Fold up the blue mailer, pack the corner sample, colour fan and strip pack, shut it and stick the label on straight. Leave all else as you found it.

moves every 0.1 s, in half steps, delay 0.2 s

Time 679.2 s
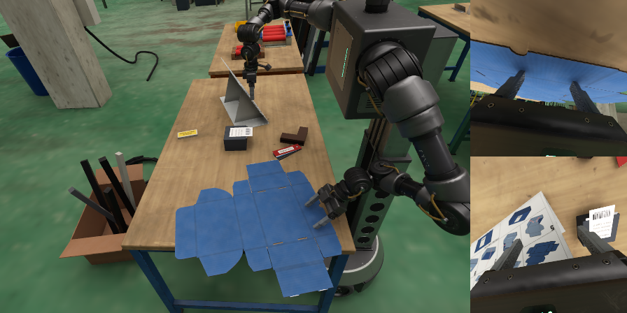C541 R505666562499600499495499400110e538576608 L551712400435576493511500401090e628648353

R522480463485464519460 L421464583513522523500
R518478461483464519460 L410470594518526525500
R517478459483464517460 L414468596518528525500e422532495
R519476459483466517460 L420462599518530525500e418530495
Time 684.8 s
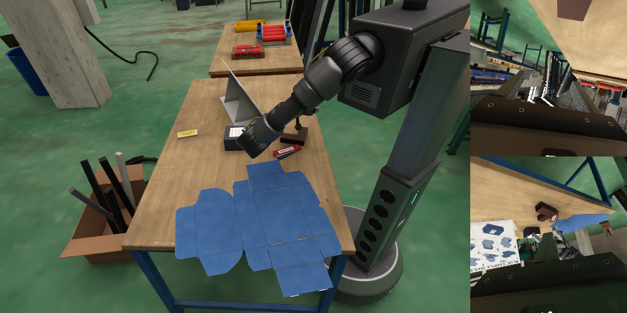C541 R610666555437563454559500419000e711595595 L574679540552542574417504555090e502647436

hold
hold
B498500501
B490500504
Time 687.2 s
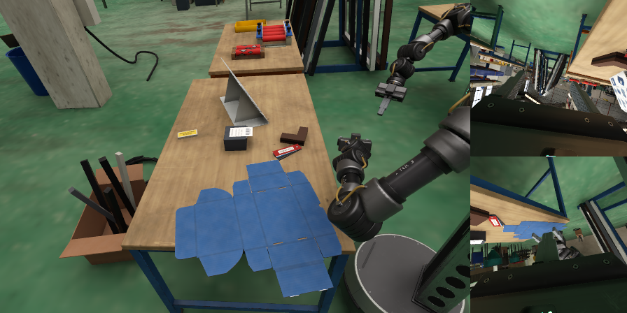C541 R637666492451563440578500437000e723595556 L605679469531542585405504532090e562647349

B496500565
B496499571
R498502501 B496499574
B496499578
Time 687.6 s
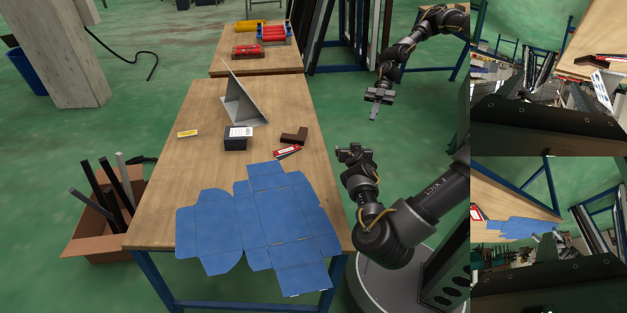C541 R624666482461563433587500450000e699595560 L596679454517542589401504517090e573646329

B496499576
B496499574
B496499567
B496499560
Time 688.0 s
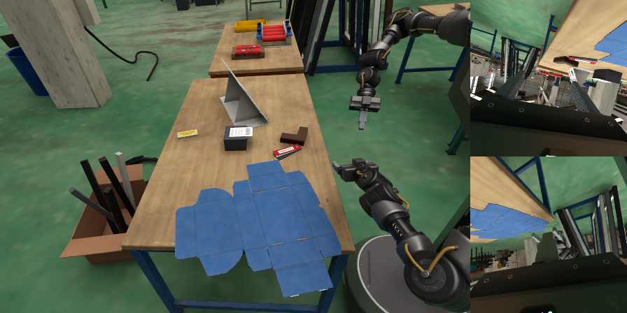C541 R609666466478563426596500471000e664595559 L588679432496542591400504494090e594646306

B497499551
B498500539
B499500527
R500500502 B499500515
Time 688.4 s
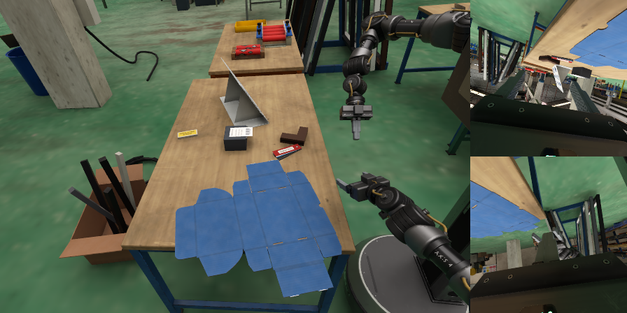C541 R600666451492563423599500489000e637595552 L586679414480542588403504476090e615646291

R502500504 L500500504
hold
hold
hold
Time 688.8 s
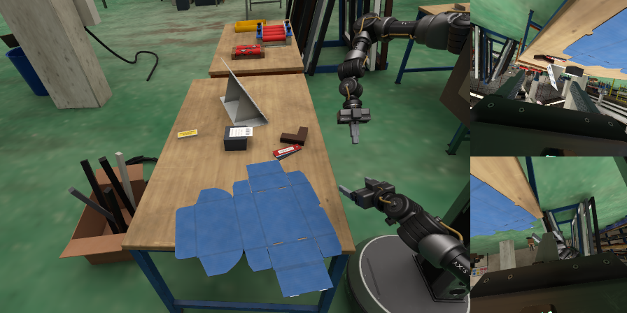C541 R598666446496563423600500494000e630595550 L586679408475542587404504471090e621647287

hold
hold
R500510500e500510500 L500510500e500510500
R500526500e500526500 L500526500e500526500
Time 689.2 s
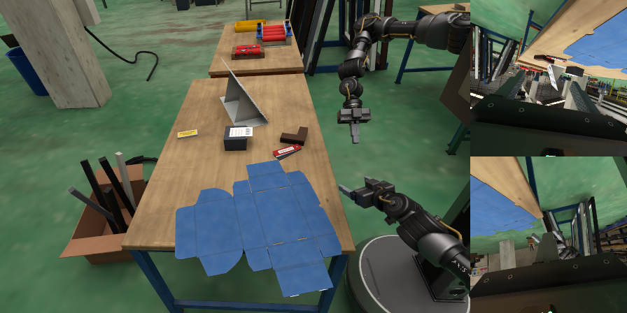C541 R598666447496563423600500494000e630595550 L586679409475542587404504471090e621647287

R500544500e500542500 L500544500e502542500
R500554500e500550498 L500554500e504548502
R500554500e500550498 L500554500e504548502
R500546500e500546500 L502546500e502546500
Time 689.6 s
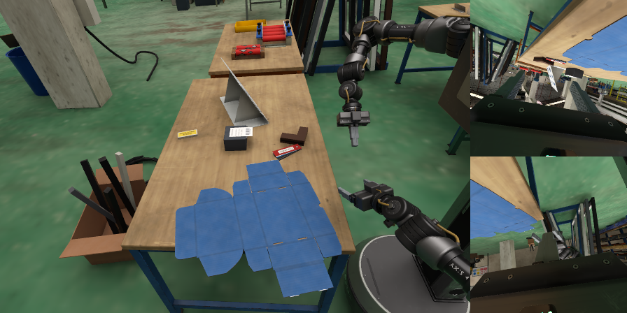C541 R598671447496563423600500494000e630600550 L586684409475542587404504471090e621651287

R500544500e500546500 L502544500e500546500
R500544500e500544500 L500544500e498546500
R500542500e500542502 L500542500e498544500
R500530500e502536502 L500530500e494540498
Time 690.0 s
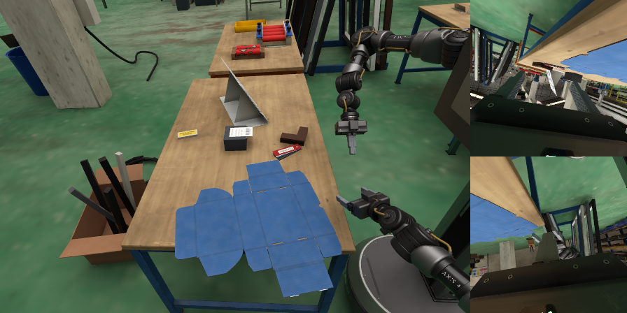C541 R598681447496563423600500494000e630609549 L586694409475542587404504471090e621660288

R500514500
L500502500
hold
R502502500
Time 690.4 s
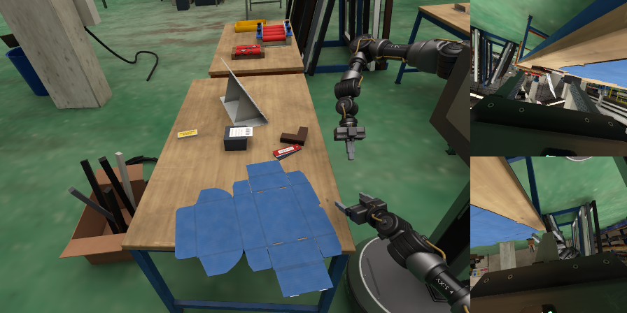C541 R598687447496563423600500494000e630616550 L586701409475542587404504471090e621668287

L500502500
hold
L478496507494506498500
L439490522484516499500
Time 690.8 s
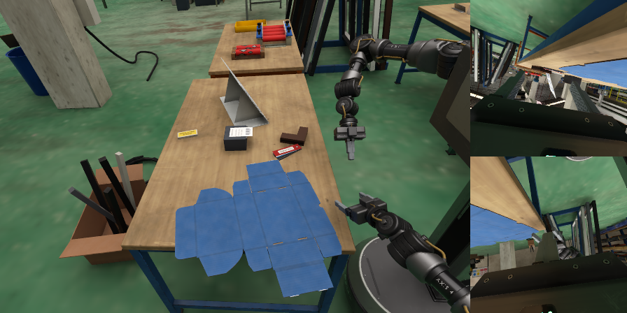C541 R598687447496563423600500494000e630616550 L586700409475542587404504471090e621668287

L401488526474522497500
L385496519466522496500
L382508501464516494500
L385520487466512496500
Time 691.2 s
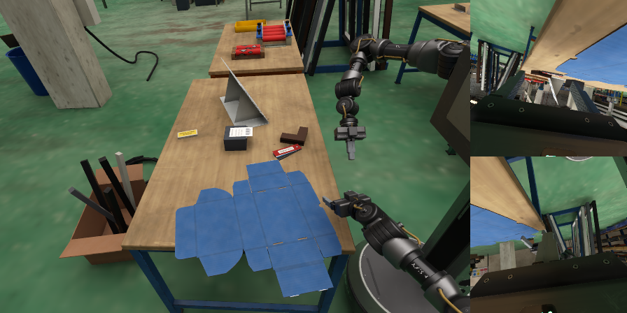C541 R598687447496563423600500494000e631616550 L573699413485553584402502481090e607662294

L386528474468506496500
L384534467470502498500
L384534463470496498500e446440567
L385532458472494500500
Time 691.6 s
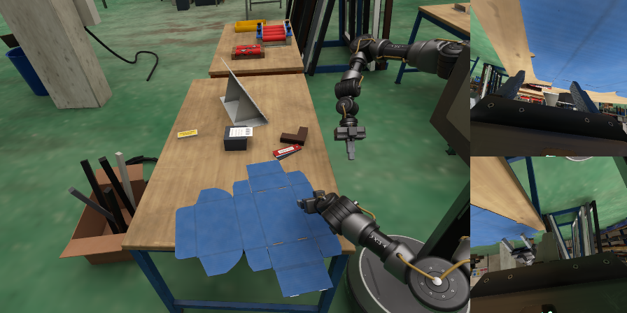C541 R598687447496563423600500494000e630616550 L550703410493571570401502488090e589648307

L408528463476494501500
L453534477
L486536493
L500534498
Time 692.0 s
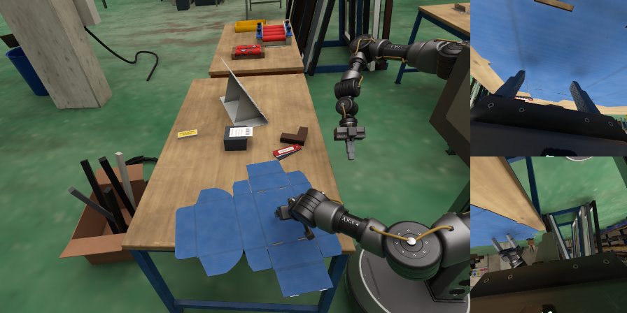C541 R598687447496563423600500494000e630616550 L530709403492581557401500485090e579637321

L500522500500498500500
hold
hold
hold
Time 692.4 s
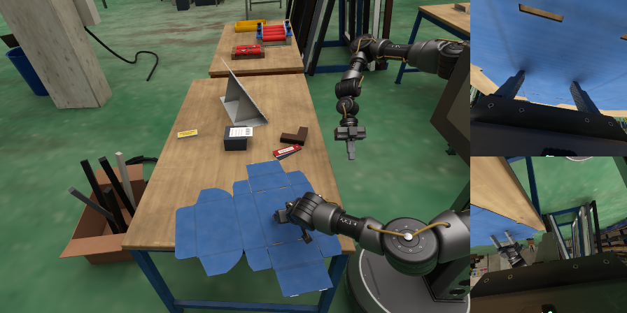C541 R598687447496563423600500494000e630616550 L529713402491581557401500485090e580638324

hold
L503518480498502500500
L506518462498508500500
L513518447496514498500
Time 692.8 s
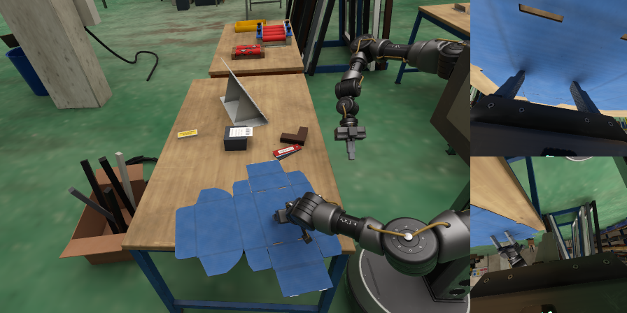C541 R598687447496563423600500494000e630616550 L529713402491581557401500485090e580639324

L523518449498520500500
L534518458498522500500
L544518467496522500500
L551518479496518498500
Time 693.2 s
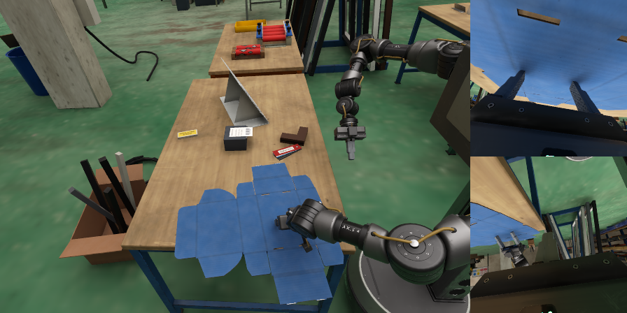C541 R598687447496563423600500494000e631616550 L531713396495581558400500493090e580638319

L557518487496516498500
L560518493
L560518497496506500500
L558518499
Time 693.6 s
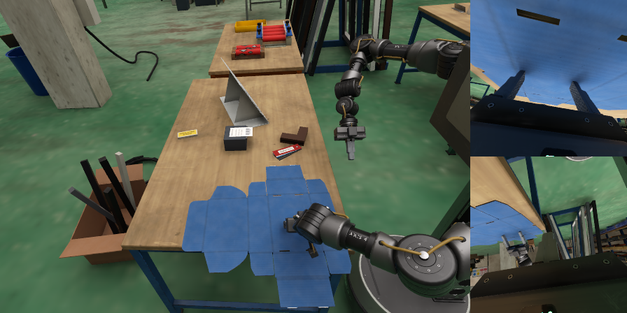C541 R598687447496563423600500494000e630616550 L540713392503581558400500505090e581638313

L556518501498504498500
L538518500
L522516499
hold
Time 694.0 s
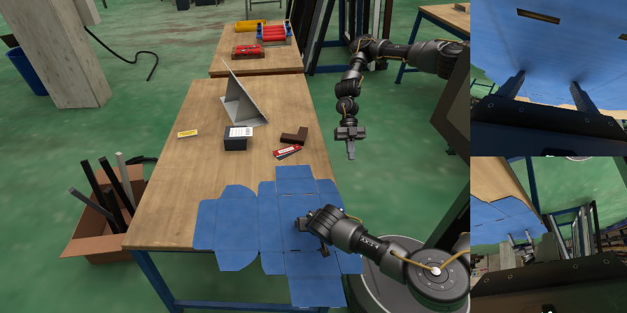C541 R598687447496563423600500494000e630616550 L549713392504581558400500507089e585640307

hold
hold
R465514512502500500500 L526516505498502500500e504504498
R429530524 L547516511
R406538533504500500500 L557516517498504500500
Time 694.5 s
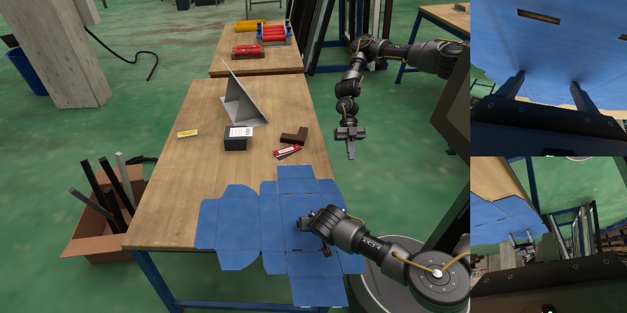C541 R598687447496563423600500494000e630616550 L550713392504581558400500507090e585641306

R408538535 L557516517
R406536535504502500500 L557516517
R410538533504502500500 L557516515
R410538531 L559516517498504500500
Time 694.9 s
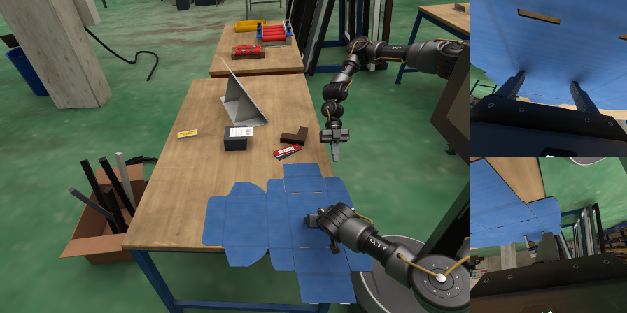C541 R583693453496565424600500495000e624617546 L558713394505581558400500508089e587642304

R408538533504500500500e448508459 L559516517
R406538533e445506453 L559516517
R408536533504502502500 L557516515
R408536533504502502500 L559514515498504498500
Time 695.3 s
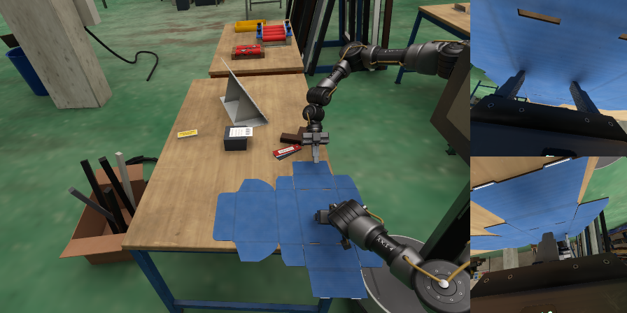C541 R565701459496566425600499494000e615620539 L568713398505582558400500509089e589645303

R416534531506502500500 L555514515
R443524519 L539514512
L522514505
hold
